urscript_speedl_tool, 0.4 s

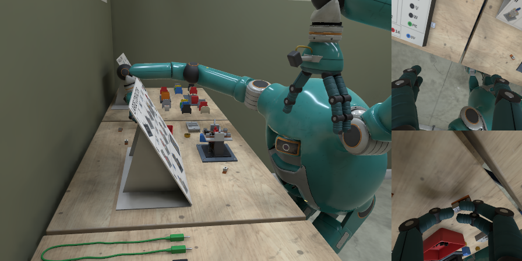R -223 421 1358, 34 94 -6, 61 -17 77, 5, tips 0 -13 129, 12 12 131, -12 6 129. L 246 169 618, 0 100 0, -43 0 90, 126, tips 0 75 145, 12 -74 147, -12 -74 147. Base. Camera 443, 1 32 95, 100 -3 0

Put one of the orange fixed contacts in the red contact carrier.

speedl(in_tool([-0.005, 0.004, -0.018, 0.00, 0.00, 0.00]), a=5) # right
rq_move(255) # right
set_thumb([0.000, 0.000, 0.000]) # right
set_index([0.000, 0.000, 0.000]) # right
set_middle([0.000, 0.000, 0.000]) # right
speedl(in_tool([0.000, 0.000, 0.000, 0.00, 0.00, 0.00]), a=5) # left
rq_move(0) # left
set_thumb([0.000, 0.000, 0.000]) # left
set_index([0.000, 0.000, 0.000]) # left
set_middle([0.000, 0.000, 0.000]) # left
set_base([0.000, 0.000, 0.000])
